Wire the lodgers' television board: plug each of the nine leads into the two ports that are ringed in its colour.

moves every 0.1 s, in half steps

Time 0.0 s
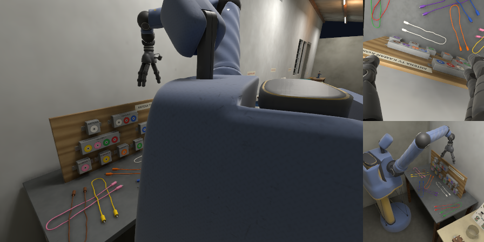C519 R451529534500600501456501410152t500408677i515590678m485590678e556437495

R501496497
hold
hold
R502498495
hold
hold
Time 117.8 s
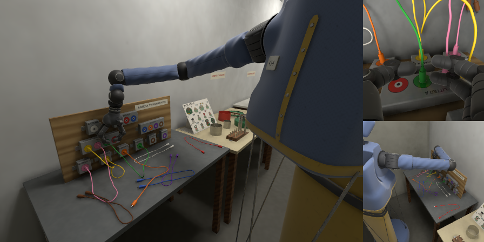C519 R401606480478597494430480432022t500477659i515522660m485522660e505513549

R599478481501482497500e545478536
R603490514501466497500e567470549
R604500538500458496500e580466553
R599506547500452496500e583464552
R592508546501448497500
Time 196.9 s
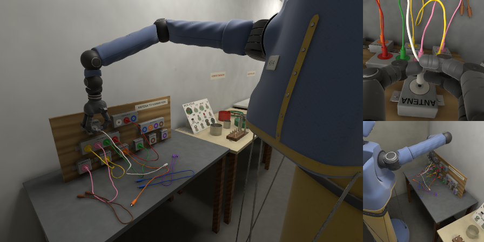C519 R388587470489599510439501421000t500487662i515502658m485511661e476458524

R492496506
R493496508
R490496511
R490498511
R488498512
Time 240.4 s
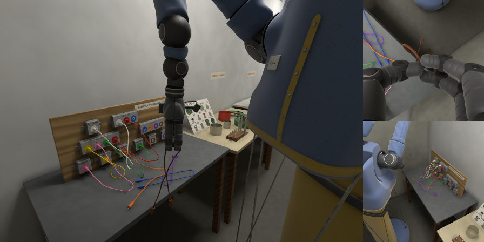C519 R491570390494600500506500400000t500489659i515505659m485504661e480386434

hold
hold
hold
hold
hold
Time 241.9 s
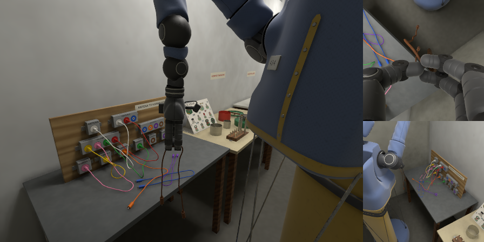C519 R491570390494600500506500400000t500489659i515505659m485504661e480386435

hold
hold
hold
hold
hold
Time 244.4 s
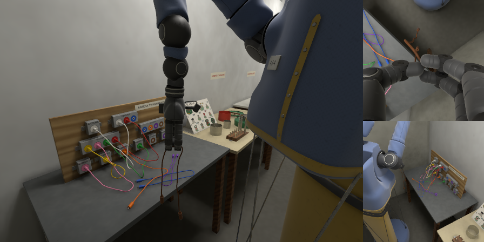C519 R491570390494600500506500400000t500489659i515505659m485504661e480386435

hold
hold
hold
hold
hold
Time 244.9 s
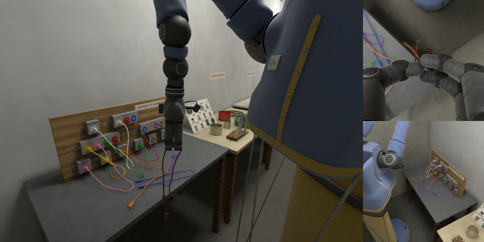C519 R491570390494600500506500400000t500489659i515505659m485504661e480386435

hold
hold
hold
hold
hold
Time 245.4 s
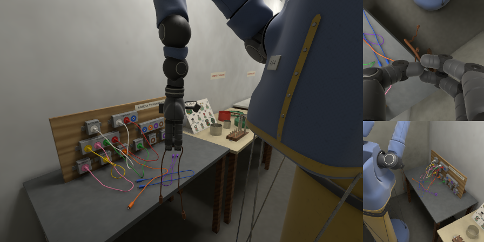C519 R491570390494600500506500400000t500489659i515505659m485504661e480386435

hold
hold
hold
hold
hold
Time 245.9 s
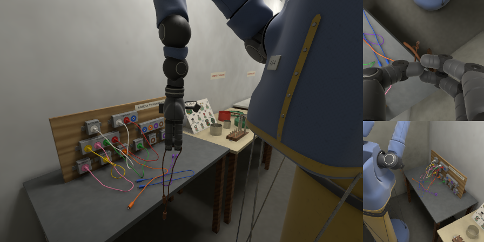C519 R491570390494600500506500400000t500489659i515505659m485504661e480386435

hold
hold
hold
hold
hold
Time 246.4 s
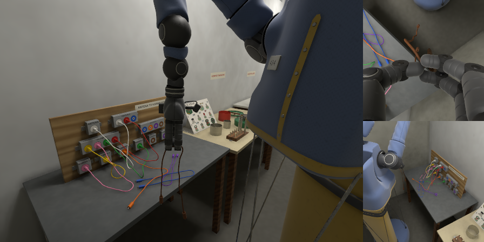C519 R491570390494600500506500400000t500489659i515505659m485504661e480386435

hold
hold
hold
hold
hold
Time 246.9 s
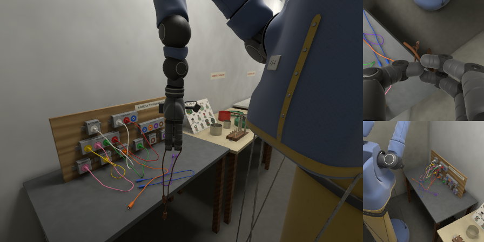C519 R491570390494600500506500400000t500489659i515505659m485504661e480386435

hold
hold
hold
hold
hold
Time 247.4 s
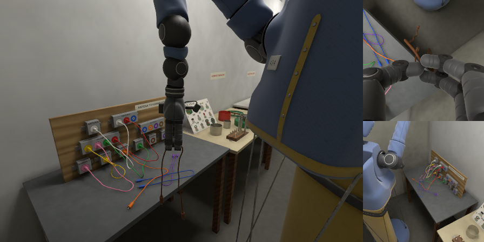C519 R491570390494600500506500400000t500489659i515505659m485504661e480386435

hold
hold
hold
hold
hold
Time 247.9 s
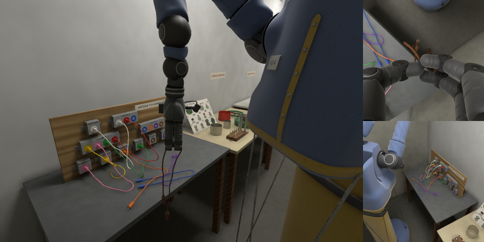C519 R491570390494600500506500400000t500489659i515505659m485504661e480386435

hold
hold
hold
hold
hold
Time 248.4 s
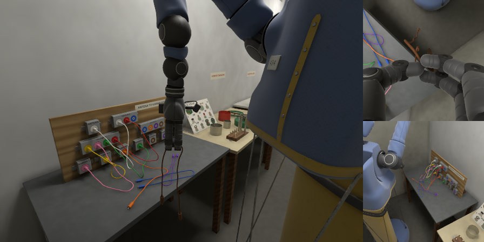C519 R491570390494600500506500400000t500489659i515505659m485504661e480386434

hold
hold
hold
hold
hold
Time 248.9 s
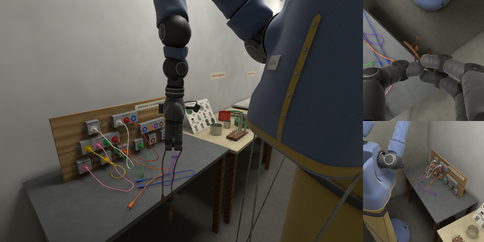C519 R491570390494600500506500400000t500489659i515505659m485504661e480386435

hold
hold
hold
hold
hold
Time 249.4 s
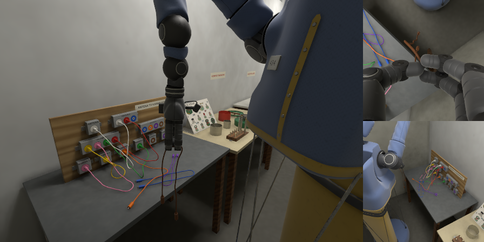C519 R491570390494600500506500400000t500489659i515505659m485504661e480386435

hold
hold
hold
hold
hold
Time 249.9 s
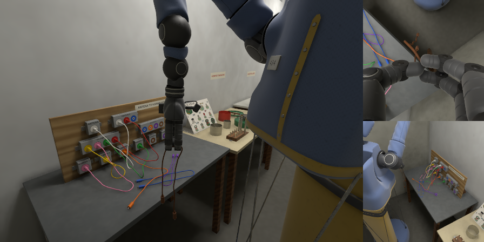C519 R491570390494600500506500400000t500489659i515505659m485504661e480386435

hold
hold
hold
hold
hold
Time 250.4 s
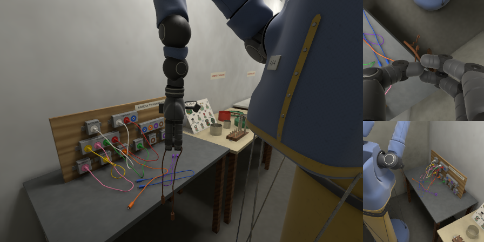C519 R491570390494600500506500400000t500489659i515505659m485504661e480386435

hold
R489490510498500501500e493508552
R470482521495498503500e493512598
R455478532493494503500e494520635
R447476538492492502500e498528648
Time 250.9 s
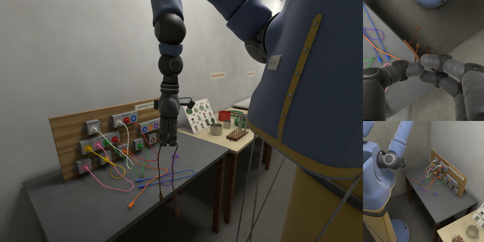C519 R485567394493600497508497400000t500489659i515505659m485504661e479388452

R444474537490490502500e507532653
R446474536491490504500e515536652
R450474539491488504500e523544650
R453474542491488504500e531548649
R460478547489488505500e539556647
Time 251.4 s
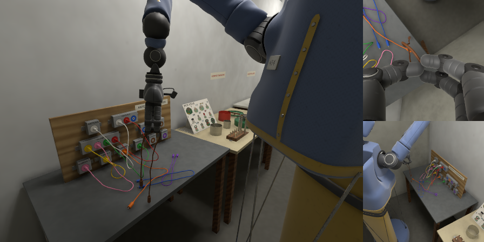C519 R470561405492599486519488402000t500489659i515505659m485504661e485398493

R467482553490488507500e546564646
R470482554490488507500e552568641
R477486555489488505500e559572633
R485490558489488505500e568576627
R489490558490488507500e574580622
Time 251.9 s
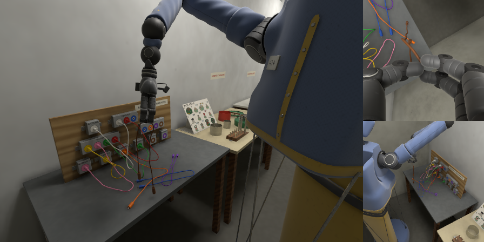C519 R463557421490596474530478407000t500489659i515505659m485504661e500416529

R492490559492488506500e576590617
R497492561492488506500e583594609
R500494562493486508500e589596602
R503494565493486508500e593602591
R508494565493486508500e598604583
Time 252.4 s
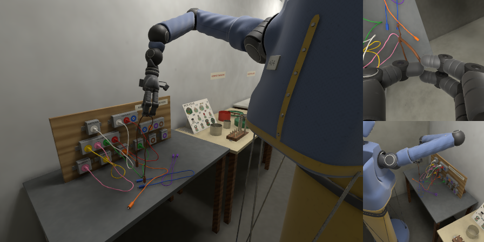C519 R462556438488593465543473414000t500489659i515505659m485504661e523440557

R513494567495484509500e600606573
R517494565497484508500e594612560
R520496563499484507500e590616551
R527496563499484507500
R529496564502482508500
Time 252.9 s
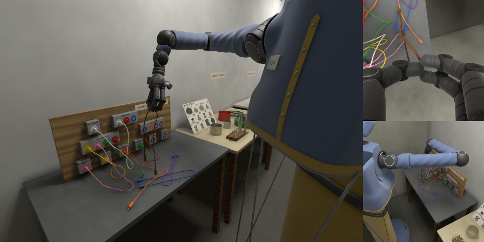C519 R466555457487590458558473423000t500489659i515505659m485504661e549471573

R536496567502480508500
R543496573503478507500e588610514
R550496576504478509500e589584507
R560496587507474510500e601578504
R564496585505474511500e608574501
